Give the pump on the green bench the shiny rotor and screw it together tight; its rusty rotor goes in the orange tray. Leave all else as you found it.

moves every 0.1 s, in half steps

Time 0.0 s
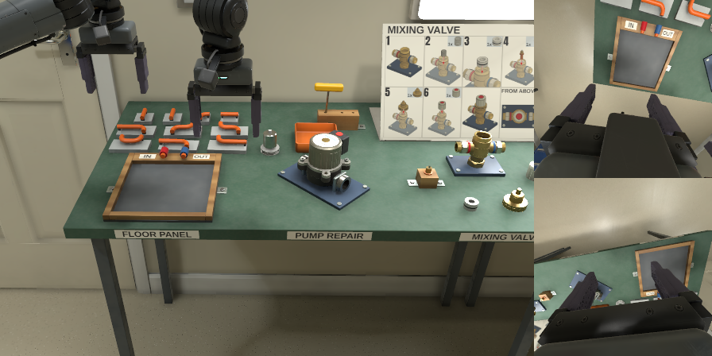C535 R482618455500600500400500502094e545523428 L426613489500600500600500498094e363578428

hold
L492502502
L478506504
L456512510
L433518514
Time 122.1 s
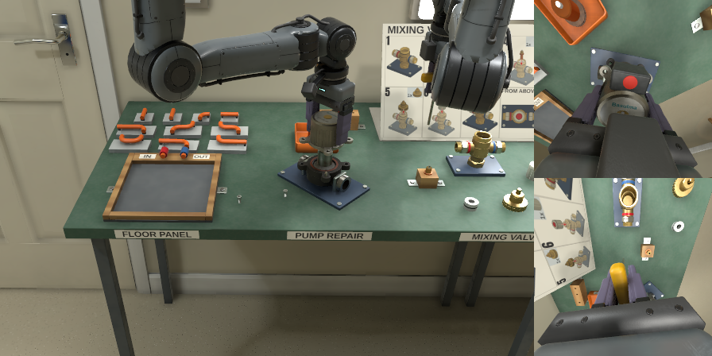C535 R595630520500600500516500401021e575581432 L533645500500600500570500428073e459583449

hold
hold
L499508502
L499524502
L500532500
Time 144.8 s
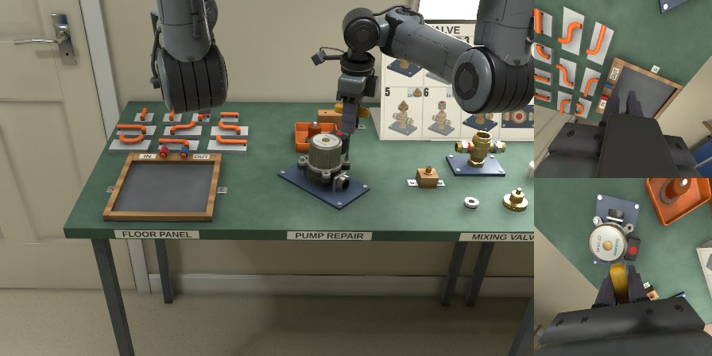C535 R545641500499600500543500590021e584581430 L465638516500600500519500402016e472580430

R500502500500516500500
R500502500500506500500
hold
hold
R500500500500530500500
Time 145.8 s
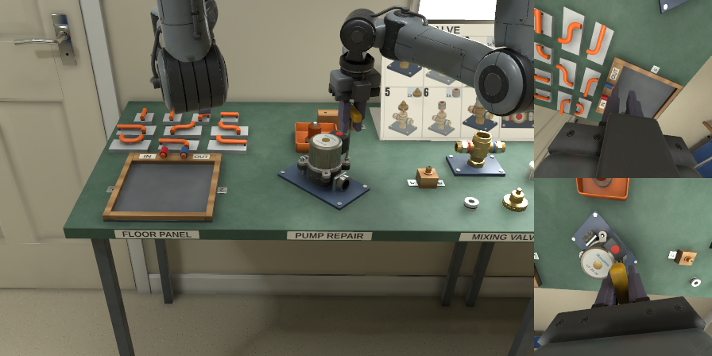C535 R545641500500600501599500514021e592581429 L465638516500600500519500402016e472580430

R500500500500610500500
R500500500500612500500
R500500500500612500500
R500500500500610500500
R500500500500610500500
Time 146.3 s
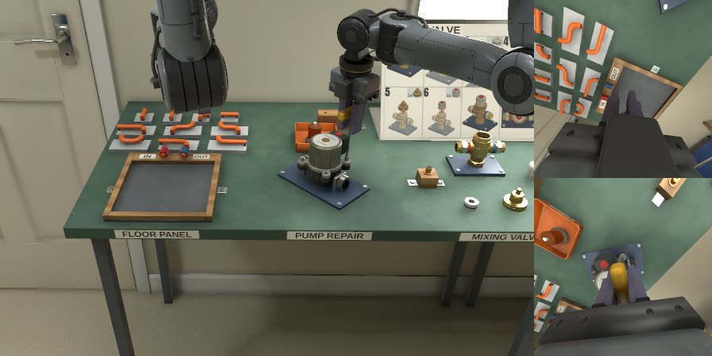C535 R545641500501600500561500420021e598580428 L465638516500600500519500402016e472580430

R500500500500610500500
R500500500500610500500
R500500500500610500500
R500500500500612500500
R500500500500612500500e513502514
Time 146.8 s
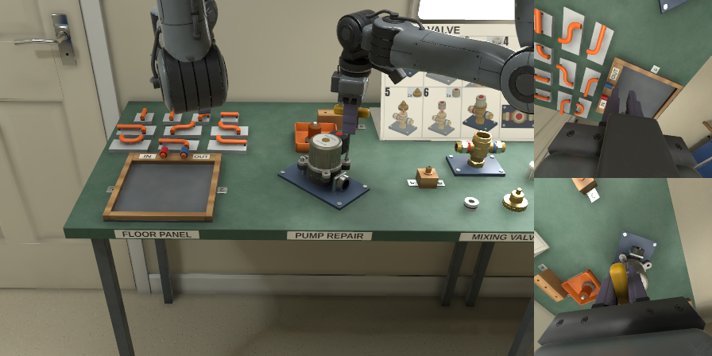C535 R545641500501600500460500408021e602579430 L465638516500600500519500402016e472580430

R499500502500610500500
R500500500500610500500
R500500500500612500500
R500500500500610500500
R500500500500610500500
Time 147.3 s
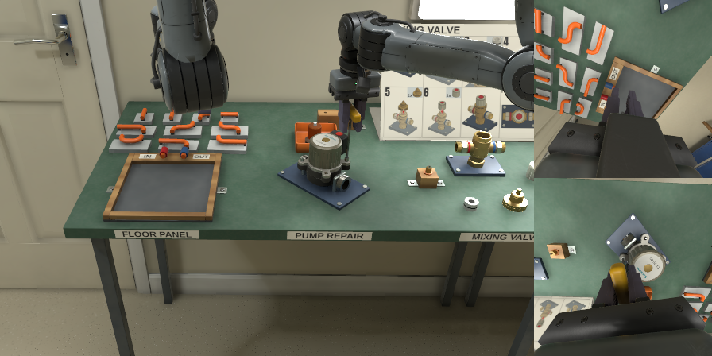C535 R545641500500600499401500490021e604580434 L465638516500600500519500402016e473580430

R500500500500610500500
R500500500500612500500
R499500502500612500500
R500500500500610500500
R500500500500610500500e495504529
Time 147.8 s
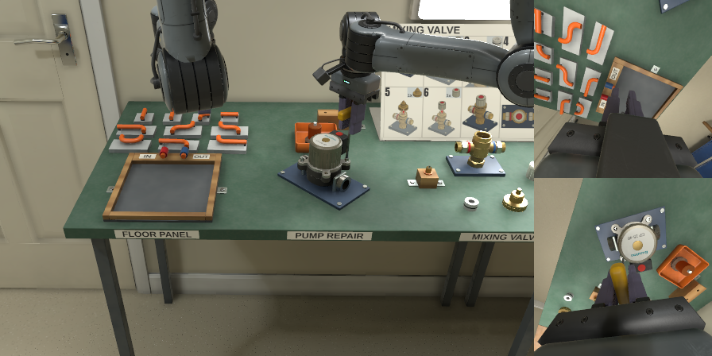C535 R545641500499600499443500582021e604581439 L465638516500600500519500402016e473580430

R500500500500610500500
R500500500500612500500e495502518
R500500500500612500500e498500504
R500500500500608500500e501500498
R500500500500592500500e503500499
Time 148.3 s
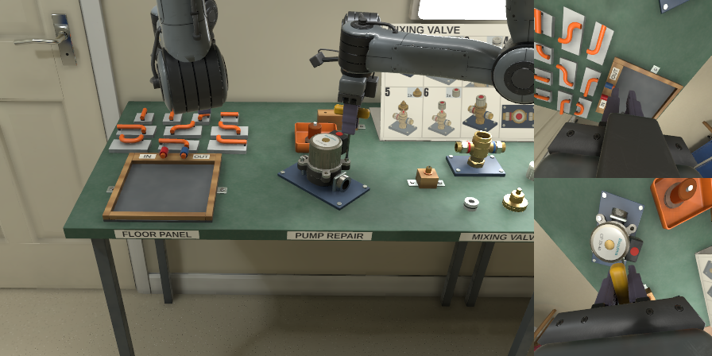C535 R545641500499600500541500591021e603581443 L465638516500600500519500402016e472580430

R500498500500570500500e504500500
R500494500500532500500
R500488500500494500500
R500490500500460500500
R500496500500434500500
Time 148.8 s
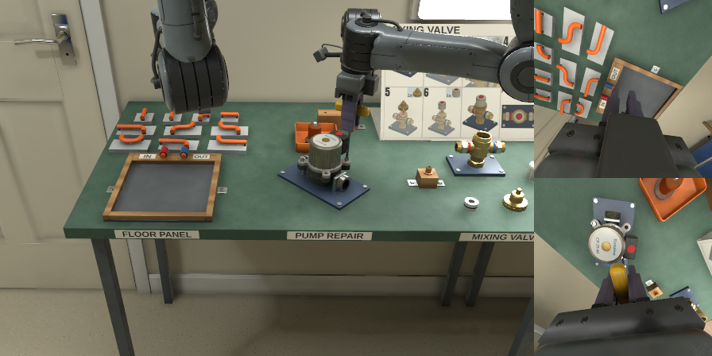C535 R545640500499600500542500591021e605581444 L465638516500600500519500402016e473580430

R500500500500410500500
R500500500500394500500
R500500500502386501500
R500500500502386501500
R500500500500384500500
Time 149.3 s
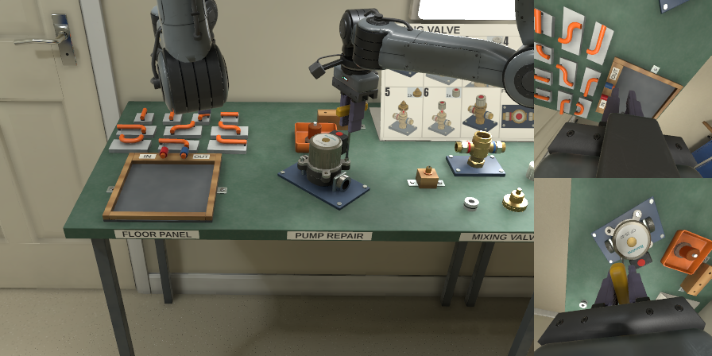C535 R545640500499600500444500583021e605580437 L465638516500600500519500402016e473580430

R501498503500384500500
R500500500500386500500
R501500498500386500500
R500500500500384500500
R499500502500384500500
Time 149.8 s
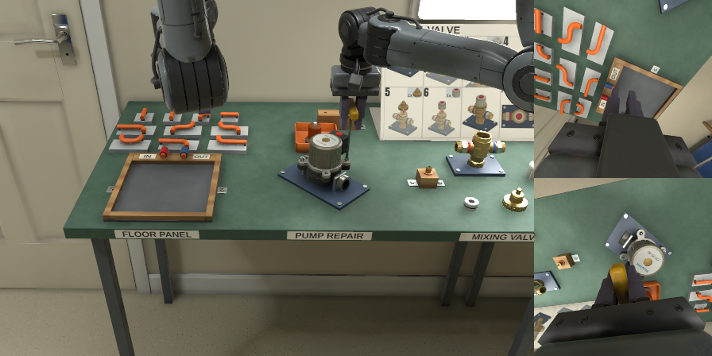C535 R545640500500600499401500488021e603580431 L465638516500600500519500402016e473580430

R500500500500384500500
R502500501500384500500
R500500500500386500500
R500500500500386500500
R500500500500384500500
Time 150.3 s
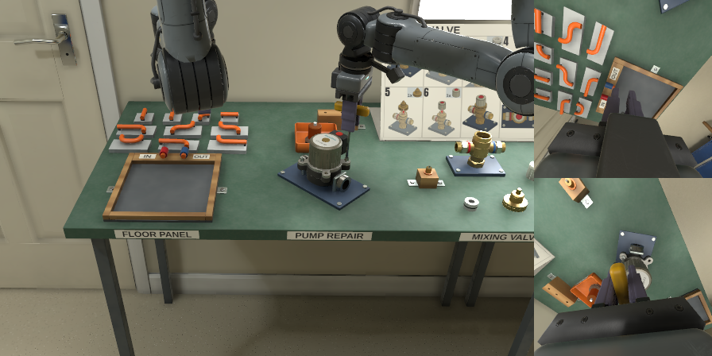C535 R546640500500600500466500406021e600580428 L465638516500600500519500402016e473580430

R500500500500384500500
R500500500500386500500
R500500500500386500500
R500498500500384500500
R500498500500384500500
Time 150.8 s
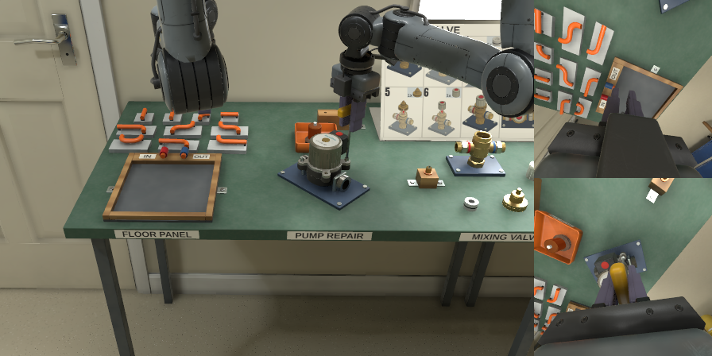C535 R546640500500600501569500427021e595580427 L465638516500600500519500402016e472580430

R500500500500386500500
R500500500500384500500
R499500502500384500500
R497500501500386500500
R500500500500386500500e473502508
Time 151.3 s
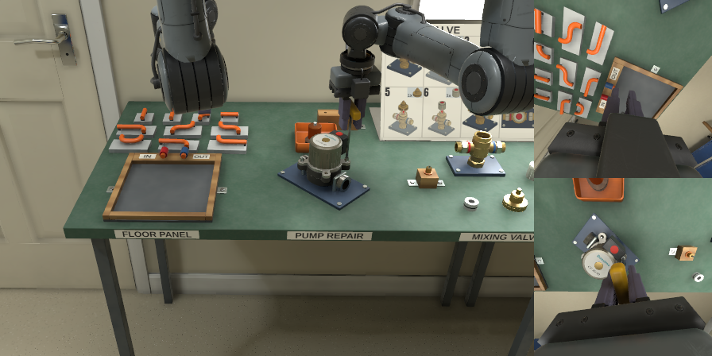C535 R545640500499600501596501528021e586581429 L465638516500600500519500402016e472580430

R500500500500388500500e485500503
R500500500500404500500e493500501
R500500500500426500500
R500500500500458500500
hold
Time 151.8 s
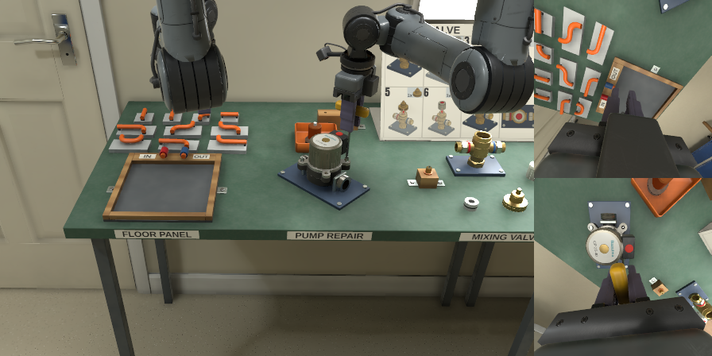C535 R545640500499600500557500582021e583581429 L465638516500600500519500402016e472580430

hold
R500500500
R501504498
R501508498
R502508501
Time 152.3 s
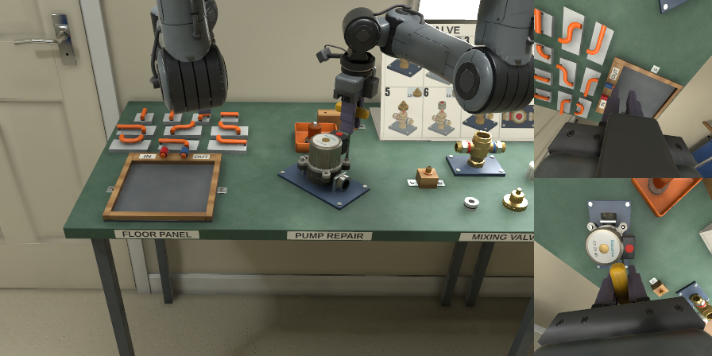C535 R545641500499600500557500582021e584581430 L465638516500600500519500402016e472580430

hold
R500502500
hold
hold
R500500500501528498500
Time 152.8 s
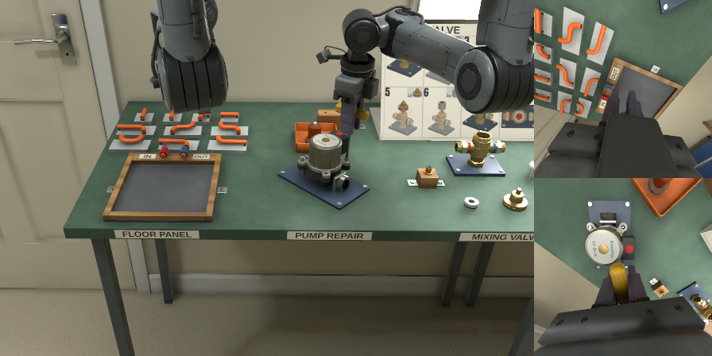C535 R545641500499600500560500580021e585581431 L465638516500600500519500402016e472580430

R500500500501560498500
R500500500500586500500
R500500500500602500500
R500500500500608500500
R500500500500608500500
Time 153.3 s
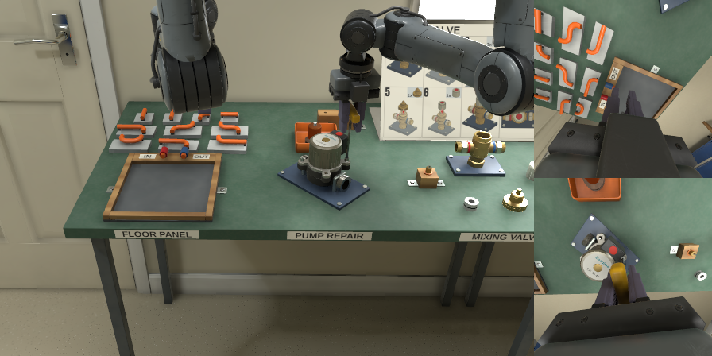C535 R545641500500600501600500504021e592581429 L465638516500600500519500402016e472580430

R500500500500608500500
R500500500500610500500
R500500500500610500500
R500500500500608500500
R500500500500608500500
